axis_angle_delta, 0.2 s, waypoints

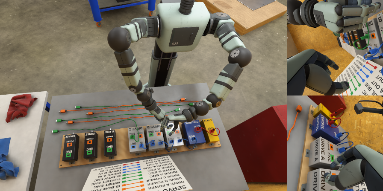R 495 -170 948, 13 2 -99, 60 79 9, 6, tips 13 26 103, 13 52 104, 6 37 62, -8 34 55. L 604 -166 1050, 70 -50 -52, 48 86 -18, 20, tips 12 -17 105, 12 -62 105, 5 -36 62, -8 -34 55. Base. Camera 793 -331 1778, -48 10 -87, 13 99 4

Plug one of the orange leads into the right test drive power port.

right position: -1.3 5.6 -0.9; rotation: 0.47 0.55 -0.69 16.8; gripper: 1.6; thumb: -0.1 -0.6 0.2; index: -0.1 0.7 0.2; middle: 0.0 0.0 0.0; ring: 0.0 0.0 0.0
left position: 0.0 0.0 0.0; gripper: 2.0; thumb: 0.0 0.0 0.0; index: 0.0 0.0 0.0; middle: 0.0 0.0 0.0; ring: 0.0 0.0 0.0
base: 0.0 0.0 0.0
